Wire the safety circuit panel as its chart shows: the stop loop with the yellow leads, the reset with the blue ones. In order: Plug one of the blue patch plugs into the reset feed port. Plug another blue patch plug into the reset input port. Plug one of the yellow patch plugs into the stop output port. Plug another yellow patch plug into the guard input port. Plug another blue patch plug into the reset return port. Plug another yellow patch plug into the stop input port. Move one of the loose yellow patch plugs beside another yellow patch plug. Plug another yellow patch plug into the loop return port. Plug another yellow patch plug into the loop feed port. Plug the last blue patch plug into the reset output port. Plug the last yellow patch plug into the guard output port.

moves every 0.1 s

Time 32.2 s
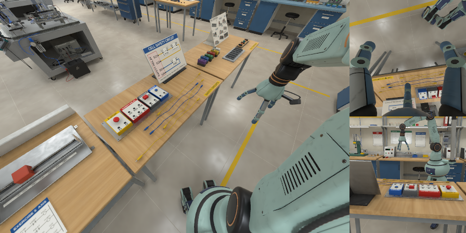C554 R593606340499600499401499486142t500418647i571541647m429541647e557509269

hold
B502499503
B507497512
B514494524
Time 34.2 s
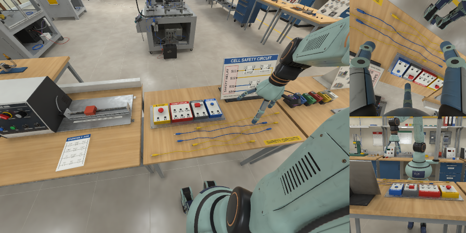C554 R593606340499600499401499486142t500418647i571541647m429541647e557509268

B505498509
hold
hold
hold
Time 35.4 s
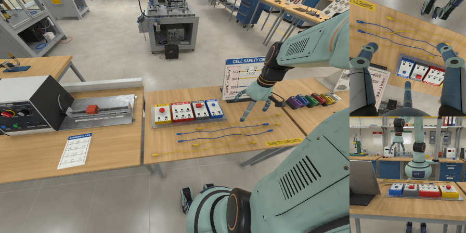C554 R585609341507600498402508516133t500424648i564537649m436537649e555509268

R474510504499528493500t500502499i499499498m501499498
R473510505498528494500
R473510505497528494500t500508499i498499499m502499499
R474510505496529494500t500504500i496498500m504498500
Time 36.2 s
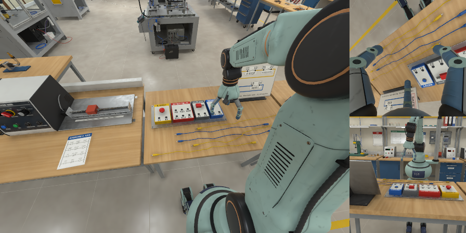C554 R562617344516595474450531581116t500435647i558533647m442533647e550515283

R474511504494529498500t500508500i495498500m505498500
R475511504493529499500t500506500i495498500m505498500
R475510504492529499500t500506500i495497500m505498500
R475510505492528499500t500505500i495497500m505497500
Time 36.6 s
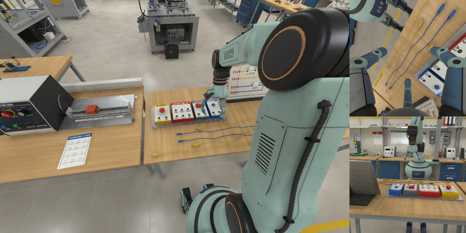C554 R551621346505591459489541590102t500443647i552530646m448530646e549521294

R475511505493529500500t500506500i491495500m509494500
R476511504493529501500t500506500i495497500m505497500
R476510503493529502500t500506500i495497500m505497500
R476510504493529503500t500505500i496497500m505497500
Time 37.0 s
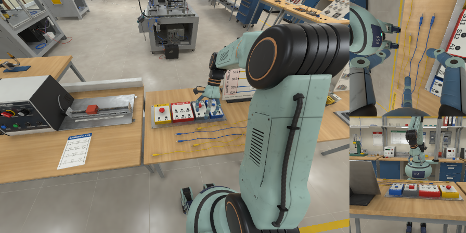C554 R539626347485586451527551582087t500451647i545526646m455526646e549527302

R476510503493529504500t500505500i496497500
R476510503494529505500t500504500i496497500m504497500
R476510503494529506500t500505500i495498500m504497500
R476511503495529506500t500505500i495498500m504498500
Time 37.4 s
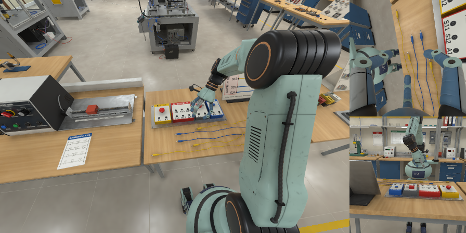C554 R528630349459579455554561558075t500456647i540523646m460523646e551530305

R476513502495529506500t500505500i491495500m504498500
R476519502496529507500t500505500i496497500m504498500
R477527502497528507500t500505500i496497500m504498500
R479539502498526507500t500504500i496498500m504498500
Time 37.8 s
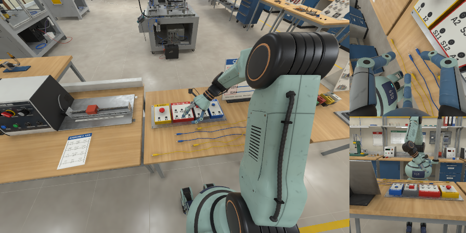C554 R517639350436572472566570528063t500462647i534520647m464521647e553531307

R482547501499523506500t500503500i496498500m504498500
R487547500500518504500m504498500
R491541500500512503500t500504499i496498499m504498499
R494531500501507502500t500500499i499500500m502499500
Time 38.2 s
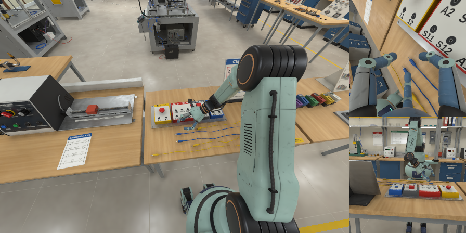C554 R511658351427567487566574511054t500466646i530517646m469518646e553540314

R496522499501505501500t500499500
R498511499
hold
hold
R500501500t500506500i495497500m505497500
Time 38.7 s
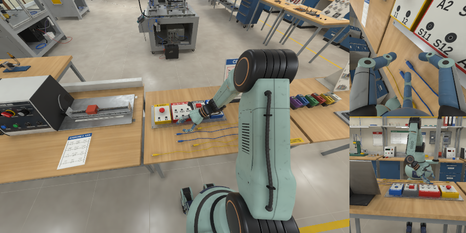C554 R510662351426567490566574509056t500464647i530518646m469518646e553543317

R500502498t500512500i490494500m510494500
R499503497t500512500i490494500m510494500
R499504496t500502500i499499500m502499500
R498504496t500505498i494496498m506496498
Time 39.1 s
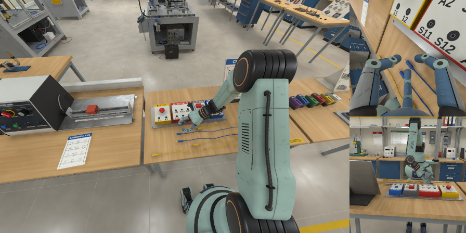C554 R510663350426567490566574509035t500475647i522513647m478513647e553544317

R498503496500501500500t500503500i497498500m504498500
R499503496t500504499i495497499m505497499
R499504496t500506498i492496497m508496497
R499504496t500499500i501500500m499500500
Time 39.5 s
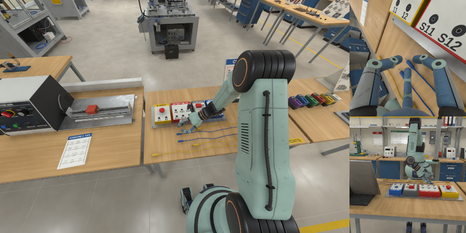C554 R509665348426567490566574509025t500479645i517510645m483510645e553544317

R499504497t500502500i497498499m503498499
R499504497t500505499i494496498m506496498
R499504496t500509497i489494495m511494495
R499503496t500498501i504502502m496502502
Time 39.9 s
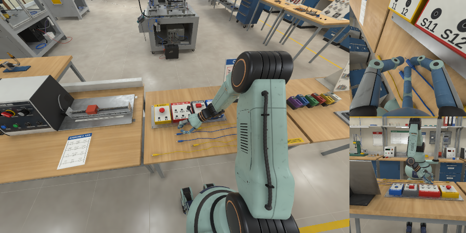C554 R509666347426567490566574509012t500484644i511506643m489506643e552545318

R498504497
R498504497
R499504497
R499505497
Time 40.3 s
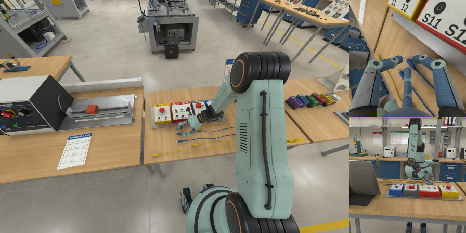C554 R508668345426567490566574509026t500479646i518510646m482510646e552546318

R498505497
R498504497
R499504497
R499505497
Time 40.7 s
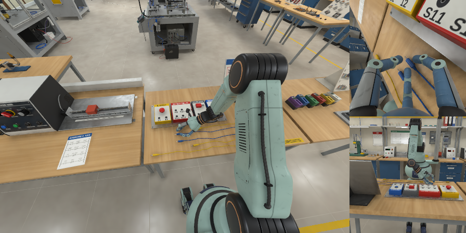C554 R507670344426567490566574509026t500479646i518510646m481510646e552547319

R498505497
R498504497
R498504497
R499504497
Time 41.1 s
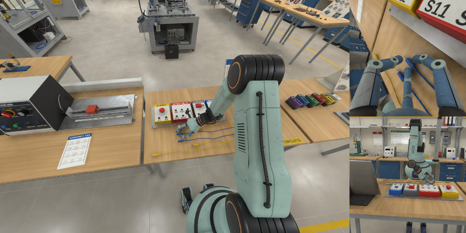C554 R507672343426567490566574509026t500479646i518510646m481510646e551548320

R499505497
R498505497i499500500m501500500
R499505498t500503499i495498498m505498498
R500500500t500507497i491495496m509496496
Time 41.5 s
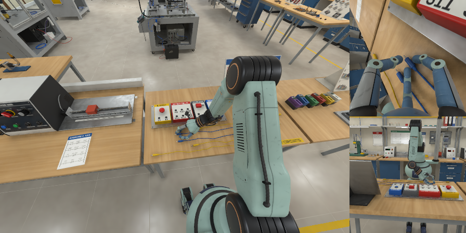C554 R506674342426567490566574509024t500479646i518509646m483509646e551549321

Rt500509496i488494494m512495494
Rt500507497i491495496m509495496
Rt500504499
hold
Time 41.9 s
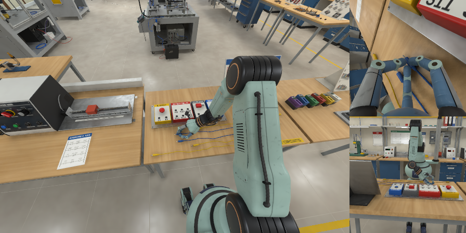C554 R506673342426567490566574509008t500488642i511504643m489505643e551549321

hold
R500500499
Rt500499501i496500499m504500499
R500501500t500498501i497501499m502501499
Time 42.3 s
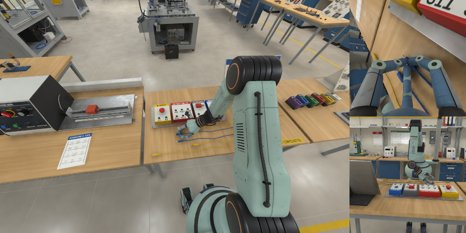C554 R506674341426567490566574509007t500489643i511504643m489504643e551549321

Rt500501500i494499498m505499498
Rt500502499i493498497m506498497
Rm507498497
hold
